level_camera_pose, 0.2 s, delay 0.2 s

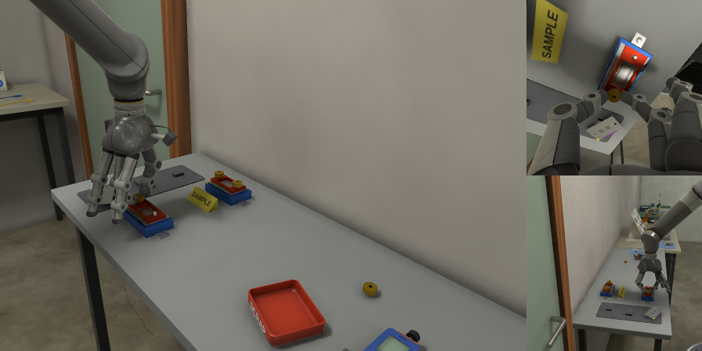R -257 396 768, 0 100 0, -40 0 -91, 19, tips 0 -22 175, 30 95 176, 0 20 178, -30 99 175. Camera 457, 2 41 91, 100 -4 0
R436599442500600500460500409019t500500500i500500500m500500500r500500500

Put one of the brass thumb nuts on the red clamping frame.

R436599442500600500469500405022t500498500m500502500
